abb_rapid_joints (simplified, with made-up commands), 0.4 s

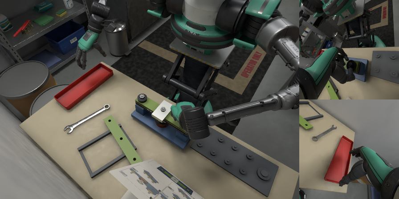R joints 89 101 -83 138 -119 64 -124, 404 -341 956, 0 1 -100, 98 -19 0, 96, tips 15 -12 123, 21 106 124, 4 106 125, -13 107 122, -28 104 102. L joints 104 47 -100 88 131 -93 -102, 445 173 955, 0 -1 -100, 78 63 0, 16, tips 17 -25 106, 17 -69 108, 6 -43 74, -10 -40 66, -21 -39 60. Torso joints 237. Base. Camera 772 282 1542, -46 -38 -80, -60 80 -3
T_ROB_R: MoveAbsJ [89.4,101.4,-83.1,138.5,-118.9,64.1,-124.4], v10, fine, tool0;
T_ROB_R: g_MoveTo 96.0;
T_ROB_R: Set_thumb [15.0,-12.0,123.1];
T_ROB_R: Set_index [21.1,105.6,124.2];
T_ROB_R: Set_middle [4.0,106.3,125.3];
T_ROB_R: Set_ring [-12.5,106.7,121.6];
T_ROB_R: Set_little [-28.1,104.4,102.2];
T_ROB_L: MoveAbsJ [104.5,47.3,-100.3,88.0,131.4,-92.5,-102.2], v10, fine, tool0;
T_ROB_L: g_MoveTo 15.6;
T_ROB_L: Set_thumb [17.3,-25.4,106.1];
T_ROB_L: Set_index [17.4,-68.9,108.0];
T_ROB_L: Set_middle [6.4,-43.2,73.9];
T_ROB_L: Set_ring [-10.1,-40.5,65.6];
T_ROB_L: Set_little [-21.5,-38.9,59.6];
Set_torso [237.5];
Set_base [0.0,0.0,0.0];

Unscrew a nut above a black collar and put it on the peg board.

T_ROB_R: MoveAbsJ [89.6,101.6,-82.8,138.7,-118.5,64.4,-124.5], v10, fine, tool0;
T_ROB_L: MoveAbsJ [106.6,39.2,-103.3,83.7,128.7,-104.1,-122.0], v100, fine, tool0;
T_ROB_L: Set_thumb [17.3,-25.0,106.4];
T_ROB_L: Set_index [18.1,-69.2,107.5];
T_ROB_L: Set_middle [6.5,-43.7,73.4];
T_ROB_L: Set_ring [-10.2,-40.6,65.5];
T_ROB_L: Set_little [-20.7,-39.0,58.8];
Set_torso [235.7];
Set_base [0.1,0.0,0.0];
